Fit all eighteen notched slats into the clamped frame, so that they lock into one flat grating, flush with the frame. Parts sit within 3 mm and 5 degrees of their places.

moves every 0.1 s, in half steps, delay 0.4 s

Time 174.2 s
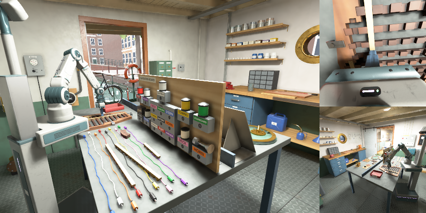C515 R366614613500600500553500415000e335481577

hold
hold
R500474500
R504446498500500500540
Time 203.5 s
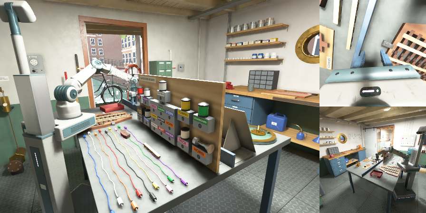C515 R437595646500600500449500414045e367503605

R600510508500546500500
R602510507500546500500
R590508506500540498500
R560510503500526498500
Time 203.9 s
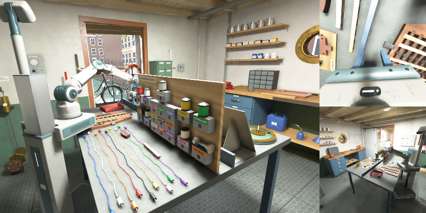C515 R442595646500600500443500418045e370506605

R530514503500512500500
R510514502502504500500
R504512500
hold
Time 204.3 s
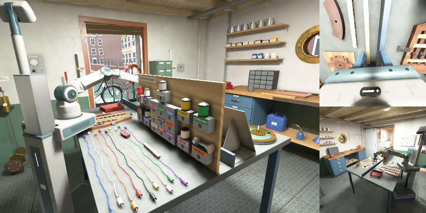C515 R461597648500600500421500439045e388520603

R500502500
hold
hold
R500500500
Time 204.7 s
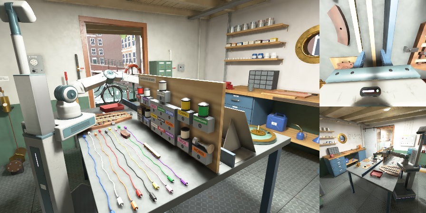C515 R465599648500600500417500444045e393524602

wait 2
R512506480500500500487
R527514459
R544526433
R550538421
R546552425e528520485
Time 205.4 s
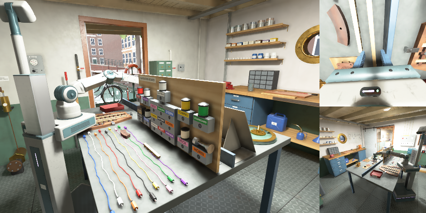C515 R466600648500600500417500444045e393525602

R535560443
R519556470
R504544490
R500530500
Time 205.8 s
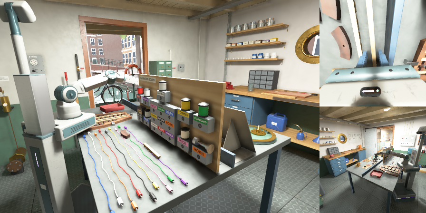C515 R475606635500600500417500444032e397524599

R498520500
hold
hold
hold
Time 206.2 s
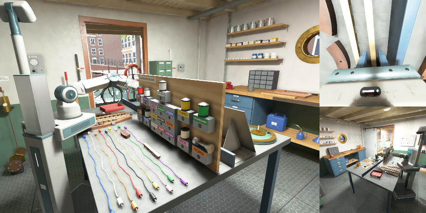C515 R478617629500600500417500444032e401530597

R500500500498500500468
hold
hold
hold
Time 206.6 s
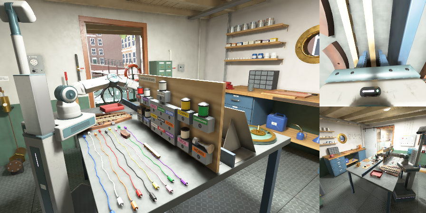C515 R478619629500600500417500444032e401532598

R502500500
hold
hold
hold
R500476500
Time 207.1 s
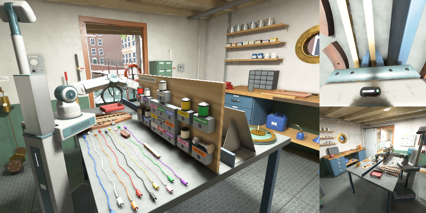C515 R478619629500600500417500444015e401532598

R498446500
R496410500
R488390498
R476376495500494500500
R460374491500484500500e450408501
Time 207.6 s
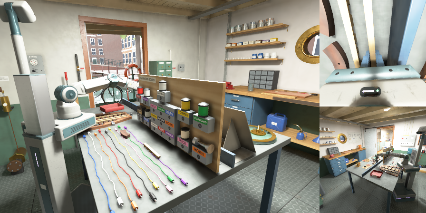C515 R478618629500600499417499444015e401531597

R440380489500472500500e432402500
R422392484500466500500e420398496
R404408480500460502500e408396488
R391424475500456502500
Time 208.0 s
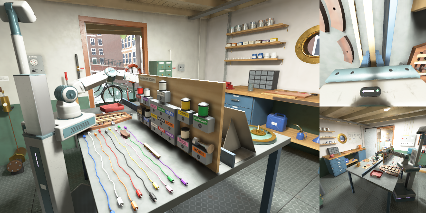C515 R476596629500600500418500443015e396517597

R381444473498454502500
R373458471498454500500
R369472471498452500500
R369484469500450500500
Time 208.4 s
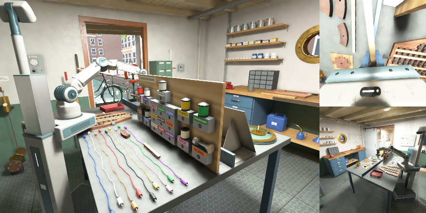C515 R461574625500600501433501426015e380496596

R369496469498450502500
R367504469498450502500e426440428
R367514471498450502500e436448426
R369524471500450500500e448456427
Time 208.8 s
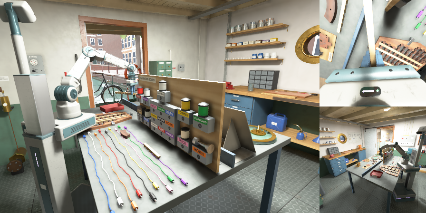C515 R436565619501600500461501408015e359476587

R377540471500452500500
R383556473500454502500
R397576477500456502500
R412594480500458500500
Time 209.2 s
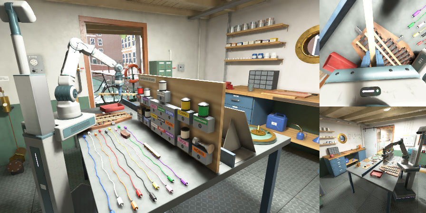C515 R412565614500600500491500400015e344463571

R432608482500460500500
R450616487500464502500
R472610493500478502500
R486596496500490500500
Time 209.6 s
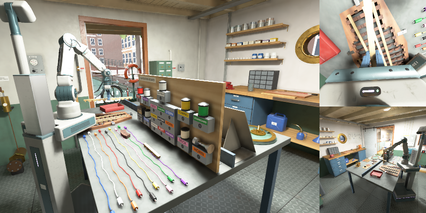C515 R385577607500600500529500404015e338458562

R494568498
R498546498
R502526500
R502514500
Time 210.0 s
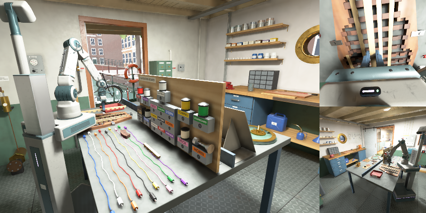C515 R374600605500600500551500414015e341465575

R500506502
R500502500
hold
R500500500
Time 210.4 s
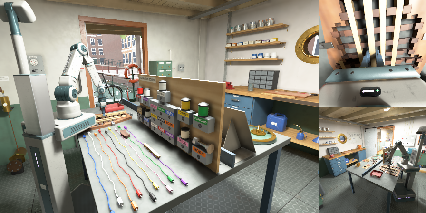C515 R373611604500600500552500415015e347471583

hold
hold
R500500502
R498502504500498500500
R498506504
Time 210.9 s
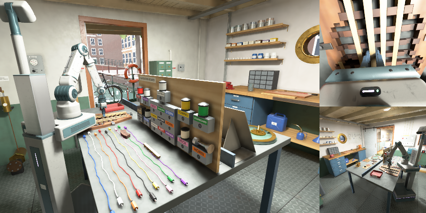C515 R373612604500600500552500415015e348472584

R498506506
R500508504
R498508502
R500510500
R500510500
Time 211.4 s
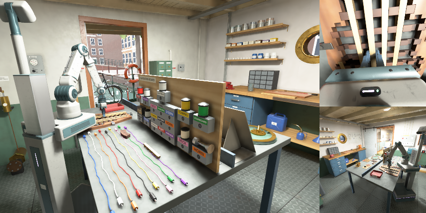C515 R373613605500600500553500415015e348472584

R500512498
R502512500
R502510500
R500510500
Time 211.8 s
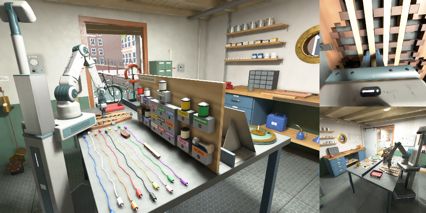C515 R372614606500600500553500415015e348473586

R500512500
R500496500
hold
hold
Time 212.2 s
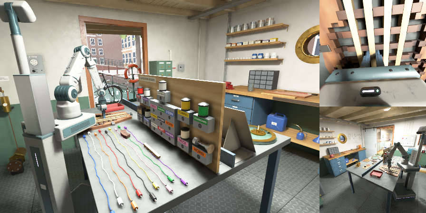C515 R373617606500600500553500415015e350475587

hold
hold
hold
R502502502
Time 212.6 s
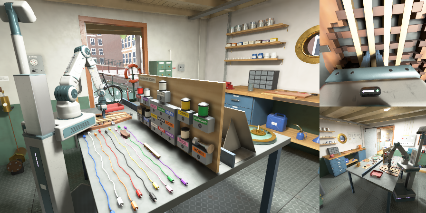C515 R373617605500600500553500415015e350475587

R504504506
R504506504
R506506500
R506506498
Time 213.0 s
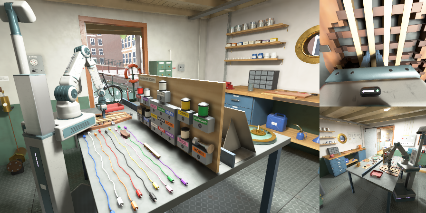C515 R373617606500600500553500415015e350475587

R502506494
R498504496
R496504502
hold
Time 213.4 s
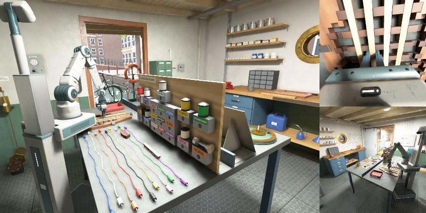C515 R373617606500600500553500415015e351475587

R502502502
hold
hold
R502500500
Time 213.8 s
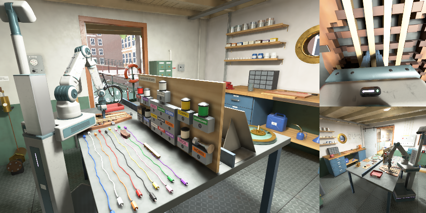C515 R372617605500600500553500415015e351475587

hold
hold
hold
hold
hold
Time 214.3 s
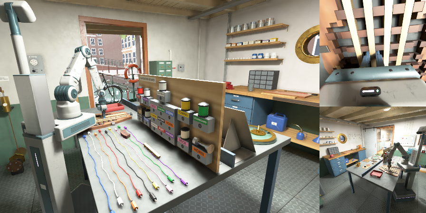C515 R373618605500600500553500415015e351476588

R500504500
R500506500
R500506500
R500504500
R500506500
hold
R500500500500500500500
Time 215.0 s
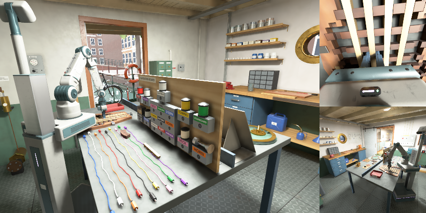C515 R373619605500600500553500415015e352476588

hold
hold
hold
hold
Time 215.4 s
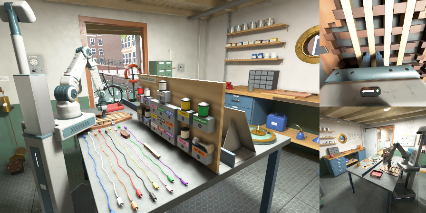C515 R373619605500600500553500415015e353476589

hold
R500500500500500500510
R500500500500500500508
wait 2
R502496500
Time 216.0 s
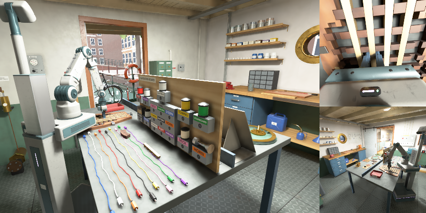C515 R373619606500600500553500415016e353476589

R502478500
R504454502
R514426504500506500500
R534412509500514500500
R568420518500526500500
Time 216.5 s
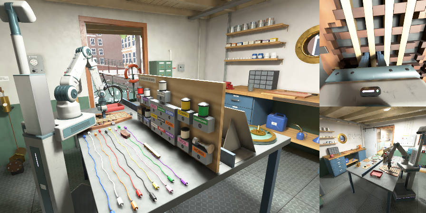C515 R373619606500600500553500415023e352476588

R597442524500536500500
R617468531498544500500
R623486531498548500500
R623496531500550498500
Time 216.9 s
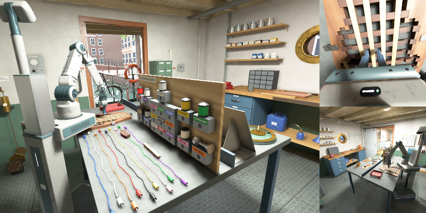C515 R376605606500600500549500413023e345469580

R625500531500552498500
R625502531500554498500e553560551
R625502531500554500500e557566549
R625502531502554500500
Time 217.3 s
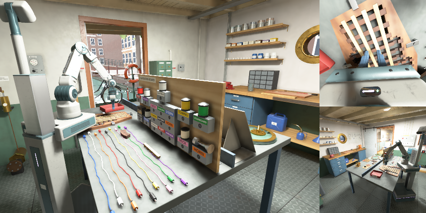C515 R398597612499600500522500402023e349471583

R627500531502554498500
R625500531500554498500
R623500531502552498500
R625502533510550492500
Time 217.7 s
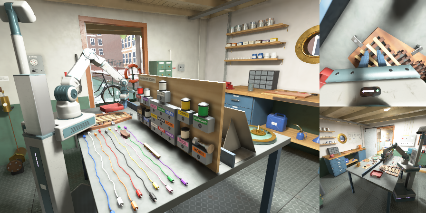C515 R424597619499600499484499401023e360483593

R627502533518550484500
R623500533523546477500
R617498531525540473500
R605498527521534475500e534540499
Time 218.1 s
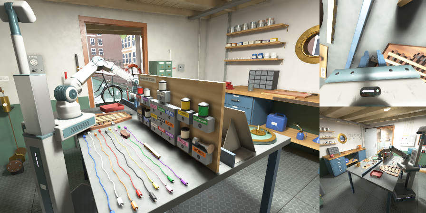C515 R449597626500600500448500415023e375498600

R587498522514528480500
R558506517508518488500
R532510509
R514512504
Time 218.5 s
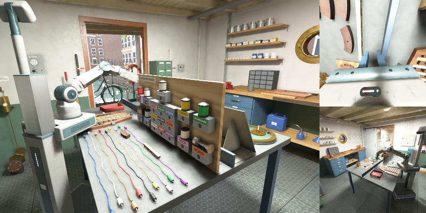C515 R471597631512599510426515434023e388508599

R506510502500500498500
R502506502
hold
R500500500
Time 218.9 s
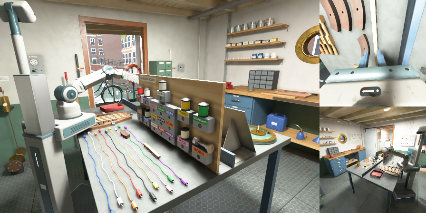C515 R487598636524596516419529450023e393516599

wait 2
R506520494
R510542490
R512564490500498500500
R508568494
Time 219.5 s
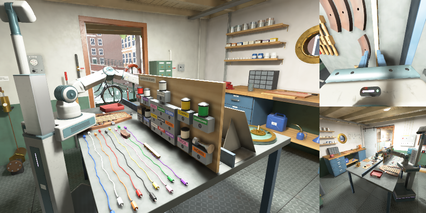C515 R488599636525595516419530450023e394517599

R504560496
R502542498
R500526500
R500516500
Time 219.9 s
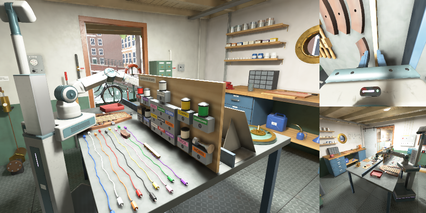C515 R490605635525596515419530450023e396522598

R500508500
hold
hold
R500500500500500500477
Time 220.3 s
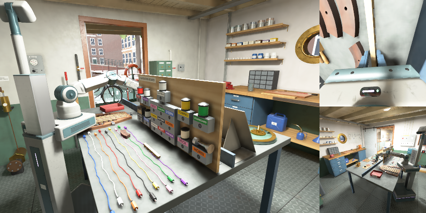C515 R490616634525595516419530449023e399527598

R500500500
hold
hold
hold
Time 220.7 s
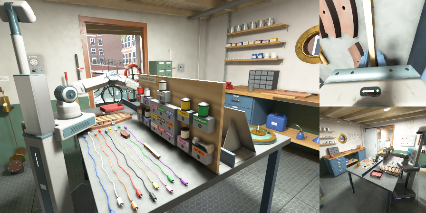C515 R490618634525595516419530449023e399528598

hold
R500476500
R496450500500498502500
R482418496500494502500e474442501
R460406489498488504500
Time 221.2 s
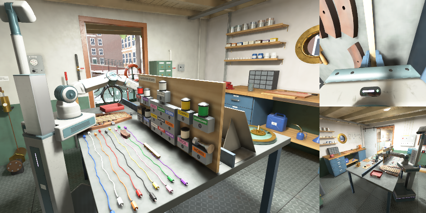C515 R490618634525595516419530449015e399528598

R430410484492474512500
R408428480484460520500
R400452480475452525500
R400470482473448523500
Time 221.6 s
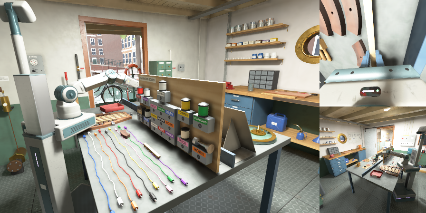C515 R489609634524596516420529448015e397522598

R396484479478444517500
R388492479484442512500e436450504
R379496477492440506500e422438498
R377498477496440502500
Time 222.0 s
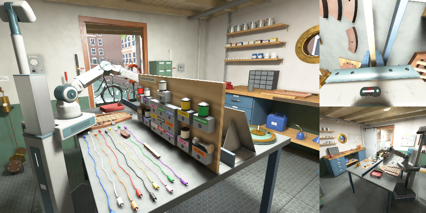C515 R473593630510599511433515427015e388506597

R387498477498448500500
R404502482498460502500
R438516488498474502500
R472526495500488500500
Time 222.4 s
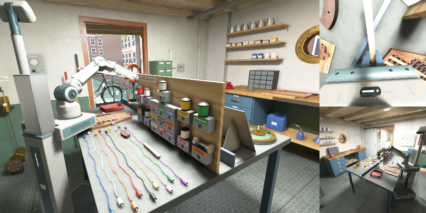C515 R454591626500600501462501408015e376495598

R492522498
hold
hold
hold
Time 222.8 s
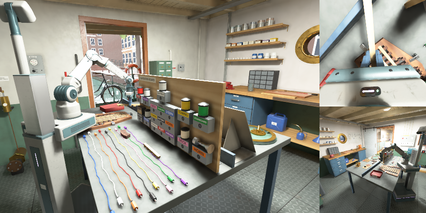C515 R431592622500600500496500400015e364484594

hold
R500500500 B493500504
B481500510
B467499518
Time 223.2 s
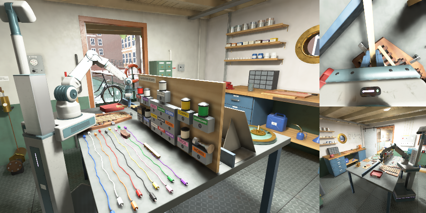C515 R430595621500600500497500400015e364485594

B455499522
B446499527
B439499530
R498498498 B435498535
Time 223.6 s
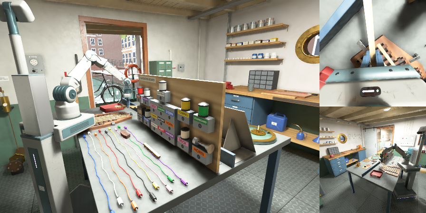C515 R426595620500600500500500400015e362485592

R498498500 B434498537
B436498536
B442499531
B450499527
